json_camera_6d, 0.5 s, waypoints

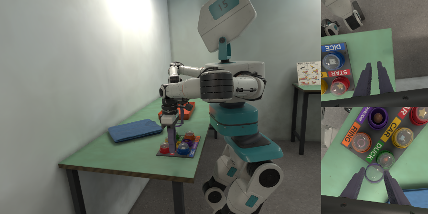R 102 95 1246, 8 97 24, -98 12 -14, 51. L 55 185 901, 8 97 24, -29 26 -92, 16. Base. Camera 485, -9 -97 -24
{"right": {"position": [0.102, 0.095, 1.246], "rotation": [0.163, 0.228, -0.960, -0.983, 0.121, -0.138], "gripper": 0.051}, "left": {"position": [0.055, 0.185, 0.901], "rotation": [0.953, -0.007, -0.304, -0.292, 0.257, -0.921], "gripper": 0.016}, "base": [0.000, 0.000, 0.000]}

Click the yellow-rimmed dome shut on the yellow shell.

{"right": {"position": [0.133, 0.130, 1.132], "rotation": [0.502, 0.160, -0.850, -0.860, 0.195, -0.471], "gripper": 0.042}, "left": {"position": [0.057, 0.195, 0.860], "rotation": [0.953, -0.010, -0.304, -0.291, 0.252, -0.923], "gripper": 0.016}, "base": [0.000, 0.000, 0.000]}
